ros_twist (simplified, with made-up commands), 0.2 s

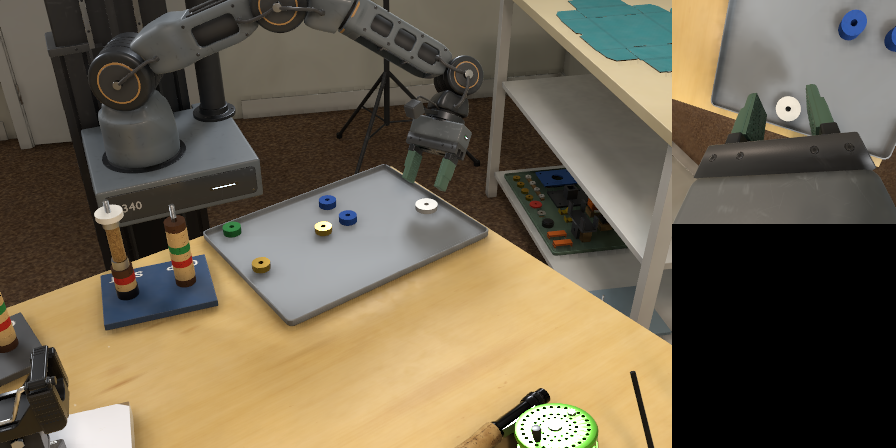R 373 443 68, 39 -52 -76, -80 -60 0, 51. Base. Camera 1396 -92 729, -79 28 -55, 36 93 -4

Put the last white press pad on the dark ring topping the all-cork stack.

twist: {linear: {x: 0.001, y: 0.002, z: -0.083}, angular: {x: 0.00, y: 0.00, z: 0.00}}
gripper: {position: 0.051}
cmd_vel: {linear: {x: 0.000, y: 0.000}, angular: {z: 0.00}}
